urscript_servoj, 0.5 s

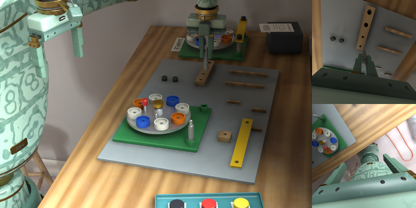R joints 137 12 -87 102 -90 113 -125, 349 12 294, 0 0 -100, 0 -100 0, 110. L joints 80 85 -60 94 132 -123 -18, 426 538 118, 0 0 -100, 94 35 0, 13. Torso joints 267. Base. Camera 1135 -722 794, -50 70 -51, 82 57 -4
servoj([2.3939, 0.2017, -1.5123, 1.7729, -1.5685, 1.9770, -2.1852]) # right
rq_move(0) # right
servoj([1.3980, 1.4865, -1.0527, 1.6451, 2.2952, -2.1506, -0.3221]) # left
rq_move(225) # left
set_torso([0.267])
set_base([0.000, 0.000, 0.0000])

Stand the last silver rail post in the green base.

servoj([2.3912, 0.2026, -1.5129, 1.7746, -1.5691, 1.9747, -2.1838]) # right
servoj([1.4884, 1.2092, -1.0949, 1.6957, 2.3217, -2.2654, 0.0560]) # left
rq_move(237) # left
set_torso([0.268])
